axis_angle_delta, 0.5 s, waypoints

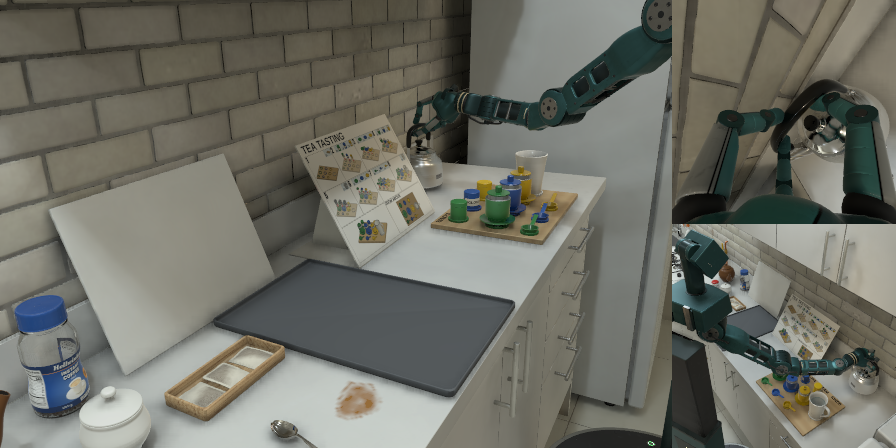R 565 -575 195, 73 -44 -53, -45 28 -85, 42, tips 0 -9 148, 35 20 152, -34 20 152. Base. Camera 610 1269 539, 11 -93 -34, -99 -10 -5

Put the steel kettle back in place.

position: -0.1 0.1 -0.7; rotation: 0.08 -0.58 0.81 0.2; gripper: 4.3; thumb: 0.0 2.2 -1.6; index: -0.2 -0.1 0.0; middle: 0.2 -0.1 0.0
base: 0.0 0.0 -0.1
